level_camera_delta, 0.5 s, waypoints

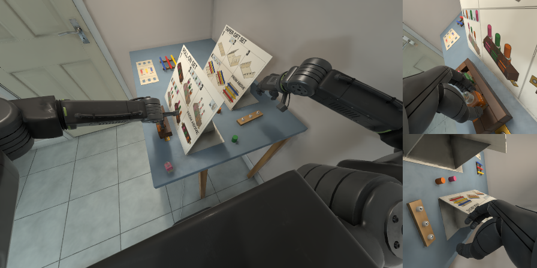R 263 350 436, 40 84 36, -68 0 73, 36, tips 13 15 104, 20 64 105, 5 63 105, -9 34 55, -18 33 50. L -183 481 398, 0 100 0, 36 0 -93, 26, tips 13 -20 105, 20 -59 106, 6 -59 106, -8 -36 47, -18 -35 43. Base. Camera 540, 0 82 57, 100 0 0

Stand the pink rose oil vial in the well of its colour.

R500500500500500500499t500500500i500499500r500500500l500500499 L500463500500499499510t500505500i500495500m500495500r500502506l500501504
